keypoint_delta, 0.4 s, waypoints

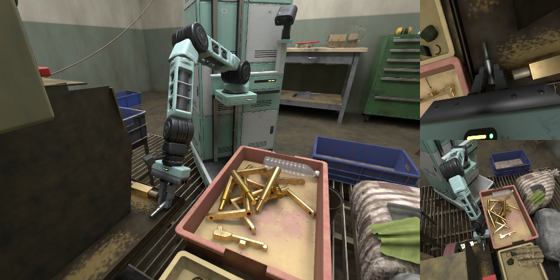R -145 437 490, -21 91 -36, -87 0 50, 18. Camera 538, -1 42 91, 100 1 0

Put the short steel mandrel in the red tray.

R503487505485500508516500491
